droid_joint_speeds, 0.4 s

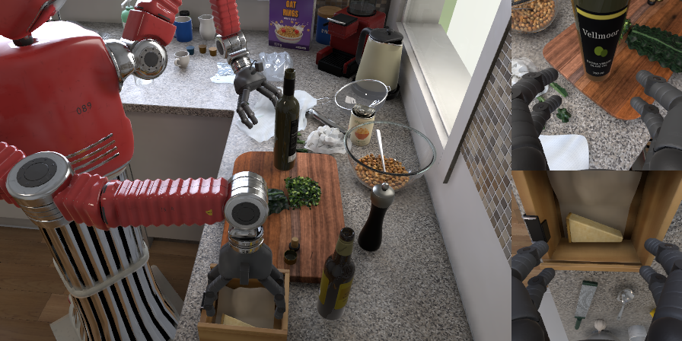R joints 88 -20 -82 32 70 -93 2, 610 113 115, 13 -12 -98, 65 76 -1, 108, tips 18 -62 146, 18 62 146, -18 62 146, -18 -62 146. L joints 15 145 -98 139 -106 -42 -82, 182 523 145, 76 -4 -65, -5 -100 0, 88, tips 18 52 147, 18 -52 146, -18 -52 146, -18 52 147. Torso joints 488. Camera 955 -147 820, -59 48 -65, 63 78 1

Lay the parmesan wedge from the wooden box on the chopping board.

[0.15, 0.02, 0.06, 0.07, 0.04, -0.12, 0.03, 0.14, 0.000, 0.000, 0.000, 0.000, 0.000, 0.000, 0.000, 0.000, 0.000, 0.000, 0.000, 0.000, 0.14, 0.02, -0.05, 0.00, -0.09, 0.07, 0.05, 0.30, 0.000, 0.000, 0.000, 0.000, 0.000, 0.000, 0.000, 0.000, 0.000, 0.000, 0.000, 0.000, -0.079]
